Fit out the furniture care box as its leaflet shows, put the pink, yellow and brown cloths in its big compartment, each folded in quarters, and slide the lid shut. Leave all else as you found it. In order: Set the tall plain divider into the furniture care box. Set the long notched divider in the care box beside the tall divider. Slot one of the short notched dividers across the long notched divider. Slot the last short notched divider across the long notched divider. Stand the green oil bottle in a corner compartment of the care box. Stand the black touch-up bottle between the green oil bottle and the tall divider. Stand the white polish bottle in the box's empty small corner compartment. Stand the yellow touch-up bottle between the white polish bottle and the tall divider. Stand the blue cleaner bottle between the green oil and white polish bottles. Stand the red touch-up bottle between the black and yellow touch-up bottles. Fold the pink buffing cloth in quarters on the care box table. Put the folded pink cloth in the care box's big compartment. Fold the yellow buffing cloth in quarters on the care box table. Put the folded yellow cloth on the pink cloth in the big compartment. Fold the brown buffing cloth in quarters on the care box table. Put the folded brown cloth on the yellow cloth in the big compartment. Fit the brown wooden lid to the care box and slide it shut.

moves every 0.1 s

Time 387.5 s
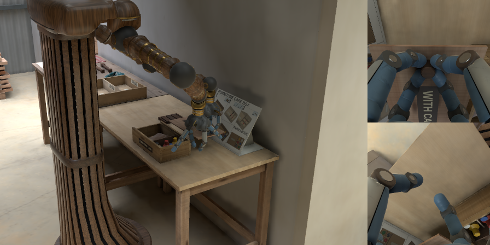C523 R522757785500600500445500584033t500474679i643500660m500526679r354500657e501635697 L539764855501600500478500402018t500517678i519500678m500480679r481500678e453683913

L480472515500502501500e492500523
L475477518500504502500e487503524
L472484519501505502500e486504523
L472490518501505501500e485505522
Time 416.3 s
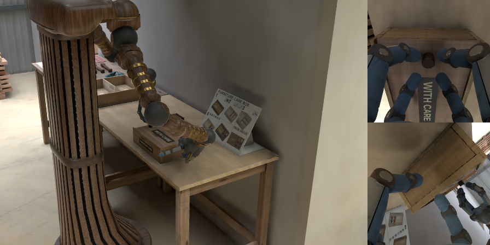C523 R503775814456559567467419550034t500474679i644500660m500527679r354500657e475679701 L453764891501600499519501598046t500533679i532500679m500468679r467500679e386685972

R503482492497500498500t500497500m500503500e506482490 L499483500t500513500i514500500m500486500r486500500
R502482493497500498500t500491500m500508500 L498483501t500516500i517500500m500483500r483500500
R502482492496500498500t500486500m500513500 L496483503t500517500i518500500m500482500r482500500
R501482491496500498500t500484500m500517500 L495483504t500517500i518500500m500482500r482500500
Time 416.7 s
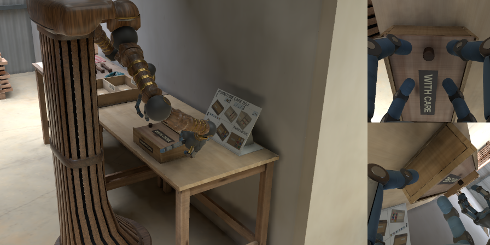C523 R505768810458564564465424554055t500462679i644500660m500537679r354500657e477671696 L452757892501600498520501598086t500554679i552500679m500448679r448500679e387682974

R500483491497500498500t500483500m500518500 L494483504t500517500i518500500m500482500r482500500
R499483491497500497500t500483500m500518500 L493483505t500517500i518500500m500482500r482500500
R498482491496500497500t500483500m500518500 L493484506t500517500i518500500m500482500r482500500
R498482490496500498500t500483500i503500497m500518500e505478492 L492485506t500517500i519500500m500482500r482500500
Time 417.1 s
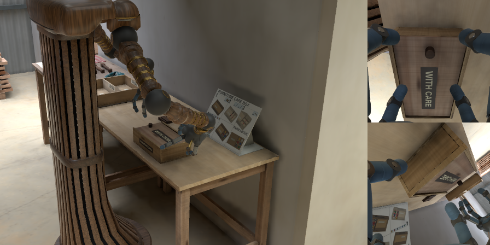C523 R505761806461570560462428558100t500440679i644500660m500559679r354500657e477663691 L450750894501600498520501598131t500576679i574500679m500425679r425500679e385679976

R499483490496499498500t500483500m500518500 L492486507t500517500i518500500m500482500r482500500
R500483491497500498500t500483500m500518500 L492487507t500517500i518500500m500482500r482500500
R500483491497500498500t500483500i504500496m500518500 L492488507t500513500i518500500m500482500r482500500
R499484490496500498500t500483500m500518500 L490488507t500514500i518500499m500482499r482500499
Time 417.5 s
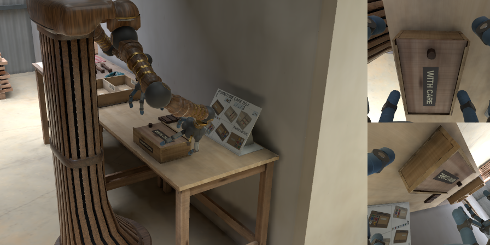C523 R506754801463574556460433562145t500417680i643500660m500582679r354500657e478653688 L447744897501600498520501598175t500596679i598500679m500402679r402500680e382676979

R499484489496500498500t500483500m500518500 L489488508t500512500i515500499m500485499r485500499
R499483489497500498500t500485500m500518500 L489489509m500491500
R499483490497499497500t500486500m500518500e502479495 L489490510t500505500
R500484490496499497500t500489500m500513499 L487490511t500504500
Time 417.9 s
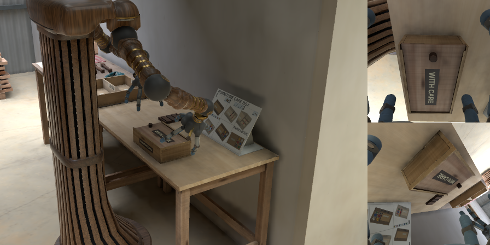C523 R506747796466578552457438565190t500396680i643500660m500606679r354500657e477644684 L442740901501600498520501598195t500608679i610500678m500390679r390500678e377672982

R500485490496500498500t500493500 L487491511
R499487491497500499500t500494499 L489493509
R499489493498500499500t500497499m500501500 L491495507
R499492495498500499500t500499499 L493497505e489499502
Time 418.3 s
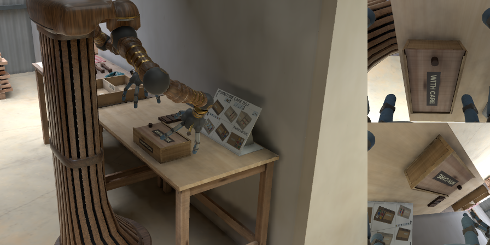C523 R507742793468581548456442568195t500390679i643500660m500610679r354500657e477637683 L438737904501600498520501598195t500610679i610500678m500390679r390500679e371668984

R499496497t500501500 L495498504
R499498498 L497499502
hold
hold
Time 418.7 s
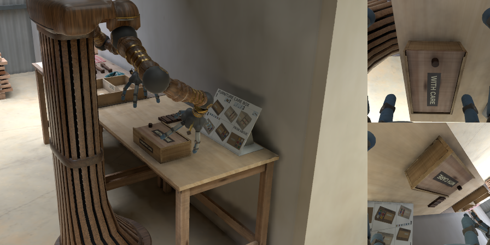C523 R507742792468582548455442569195t500390679i643500660m500610679r354500657e476636682 L438737905501600498520501598195t500610679i610500678m500390679r390500679e369668984

hold
hold
hold
hold
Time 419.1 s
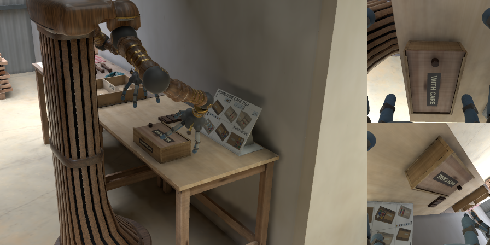C523 R507742792468582548455442569195t500390679i643500660m500610679r354500657e476636682 L438737905500600498520501598195t500610679i610500678m500390679r390500679e369668984

hold
hold
hold
hold
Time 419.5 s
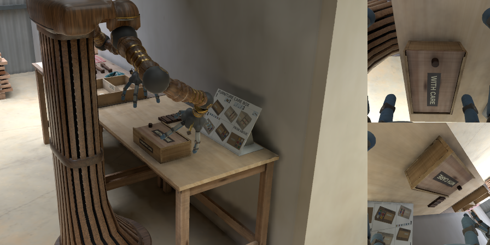C523 R507742792468582548455442569195t500390679i643500660m500610679r354500657e476636682 L438737905500600498520501598195t500610679i610500678m500390679r390500679e369668984

done
